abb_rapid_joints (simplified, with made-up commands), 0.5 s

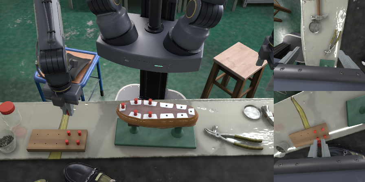R joints 1 41 7 91 -31 54 24, 515 -193 167, 0 0 -100, 0 100 0, 10. L joints 22 -2 -15 116 -20 56 -107, 276 433 255, 0 0 -100, 98 19 0, 110. Torso joints 477. Base. Camera 1009 159 886, -66 -15 -74, -23 97 0
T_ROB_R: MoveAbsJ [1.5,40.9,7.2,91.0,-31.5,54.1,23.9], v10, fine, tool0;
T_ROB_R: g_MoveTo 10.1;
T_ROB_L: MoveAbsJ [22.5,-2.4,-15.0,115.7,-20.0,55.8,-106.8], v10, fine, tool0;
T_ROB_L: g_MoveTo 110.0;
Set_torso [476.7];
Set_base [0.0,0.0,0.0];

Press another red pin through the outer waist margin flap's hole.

T_ROB_R: MoveAbsJ [-12.4,41.3,10.1,91.1,-30.1,59.3,38.4], v300, fine, tool0;
T_ROB_R: g_MoveTo 0.0;
T_ROB_L: MoveAbsJ [22.5,-2.3,-15.0,115.8,-20.0,55.5,-106.8], v10, fine, tool0;
Set_torso [477.9];
Set_base [-0.1,-0.1,0.0];
